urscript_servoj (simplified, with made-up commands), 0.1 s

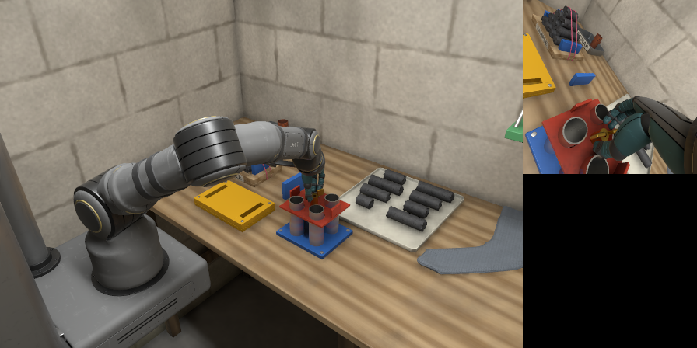R joints 80 55 72 111 -63 28 4, 507 -101 129, -1 0 -100, 95 30 -1, 30, tips 13 18 104, 20 61 105, 6 61 105. Torso joints 579. Base. Camera -208 -664 734, 60 62 -51, 69 -72 -6
servoj([1.3877, 0.9686, 1.2619, 1.9420, -1.1030, 0.4849, 0.0635])
rq_move(160)
set_thumb([0.013, 0.018, 0.104])
set_index([0.020, 0.061, 0.105])
set_middle([0.006, 0.061, 0.105])
set_torso([0.579])
set_base([0.000, 0.000, 0.0000])

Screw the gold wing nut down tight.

servoj([1.1100, 0.5844, 0.9281, 2.0429, -1.2960, 0.2723, 0.8690])
rq_move(157)
set_thumb([0.013, 0.017, 0.104])
set_index([0.020, 0.061, 0.106])
set_middle([0.005, 0.060, 0.105])
